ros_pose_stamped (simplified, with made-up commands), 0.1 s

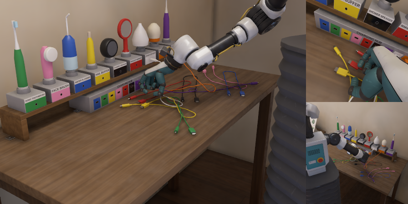R 354 -528 32, 27 15 -95, 47 -88 -1, 15, tips 18 26 107, 17 69 108, 6 43 74, -10 40 66, -22 39 60. Base. Camera 881 655 533, -38 -84 -38, -91 42 -1
pose: {position: {x: 0.3541, y: -0.5282, z: 0.0322}, orientation: {x: -0.958, y: -0.239, z: -0.150, w: 0.041}}
gripper: {position: 0.0154}
thumb: {thumb_x: 0.0176, thumb_y: 0.0255, thumb_z: 0.1066}
index: {index_x: 0.0172, index_y: 0.0686, index_z: 0.1077}
middle: {middle_x: 0.0063, middle_y: 0.0433, middle_z: 0.0739}
ring: {ring_x: -0.0102, ring_y: 0.0403, ring_z: 0.0664}
little: {little_x: -0.0216, little_y: 0.0392, little_z: 0.0597}
base: {forward: 0.0000, left: 0.0000, turn_left: 0.000}

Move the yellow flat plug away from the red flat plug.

pose: {position: {x: 0.3626, y: -0.5240, z: 0.0318}, orientation: {x: -0.937, y: -0.313, z: -0.147, w: 0.053}}
gripper: {position: 0.0155}
thumb: {thumb_x: 0.0175, thumb_y: 0.0247, thumb_z: 0.1074}
index: {index_x: 0.0172, index_y: 0.0680, index_z: 0.1077}
middle: {middle_x: 0.0062, middle_y: 0.0433, middle_z: 0.0740}
ring: {ring_x: -0.0103, ring_y: 0.0400, ring_z: 0.0659}
little: {little_x: -0.0208, little_y: 0.0393, little_z: 0.0592}
